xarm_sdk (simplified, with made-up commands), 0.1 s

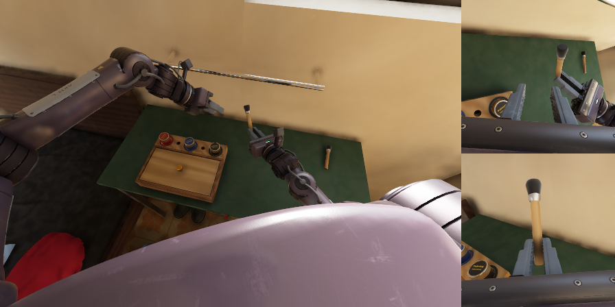R 507 -219 172, 95 14 -28, 13 -99 -7, 13. L 563 -92 266, 6 -67 -74, -63 -60 49, 36. Base. Camera 120 -19 724, 49 -14 -86, -27 -96 0
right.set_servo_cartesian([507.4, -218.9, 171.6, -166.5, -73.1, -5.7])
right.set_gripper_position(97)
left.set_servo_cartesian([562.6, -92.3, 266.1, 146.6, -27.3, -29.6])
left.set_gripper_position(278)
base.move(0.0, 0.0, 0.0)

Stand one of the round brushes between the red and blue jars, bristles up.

right.set_servo_cartesian([520.0, -172.9, 182.3, -166.9, -80.2, 0.3])
right.set_gripper_position(0)
left.set_servo_cartesian([562.8, -92.0, 266.2, 146.7, -27.3, -29.6])
base.move(0.1, -0.1, 0.0)
